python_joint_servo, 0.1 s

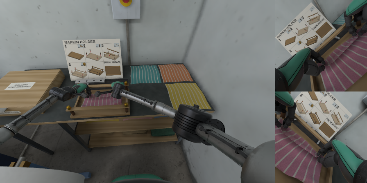R joints 53 -2 -70 54 5 -50 61, 607 100 47, 21 4 -98, 96 17 21, 0, tips 14 40 123, 24 55 125, 6 57 125, -10 41 60, -22 41 53. L joints 35 46 -45 79 42 -32 18, 603 285 47, 21 -5 -98, -96 18 -21, 0, tips 15 -41 123, 24 -55 125, 6 -55 125, -10 -41 60, -22 -40 54. Torso joints 336. Base. Head -4 44. Camera 100 -6 593, 69 -5 -73, -7 -100 0
right.servo_j([0.931, -0.039, -1.230, 0.939, 0.084, -0.865, 1.070])
right.gripper.move(0.000)
right.move_thumb(0.014, 0.040, 0.123)
right.move_index(0.024, 0.055, 0.125)
right.move_middle(0.006, 0.057, 0.125)
right.move_ring(-0.010, 0.041, 0.060)
right.move_little(-0.022, 0.041, 0.053)
left.servo_j([0.603, 0.803, -0.780, 1.379, 0.730, -0.566, 0.314])
left.gripper.move(0.000)
left.move_thumb(0.015, -0.041, 0.123)
left.move_index(0.024, -0.055, 0.125)
left.move_middle(0.006, -0.055, 0.125)
left.move_ring(-0.010, -0.041, 0.060)
left.move_little(-0.022, -0.040, 0.054)
torso.move(0.336)
base.move(0.000, 0.000, 0.000)
head.move(-0.070, 0.768)

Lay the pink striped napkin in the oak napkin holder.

right.servo_j([0.933, -0.039, -1.232, 0.939, 0.087, -0.865, 1.071])
right.gripper.move(0.026)
right.move_thumb(0.015, 0.027, 0.124)
right.move_index(0.023, 0.067, 0.125)
right.move_middle(0.006, 0.067, 0.125)
right.move_ring(-0.010, 0.040, 0.066)
right.move_little(-0.021, 0.040, 0.056)
left.gripper.move(0.026)
left.move_thumb(0.015, -0.027, 0.124)
left.move_index(0.024, -0.067, 0.125)
left.move_middle(0.006, -0.067, 0.125)
left.move_ring(-0.010, -0.040, 0.065)
left.move_little(-0.022, -0.039, 0.057)
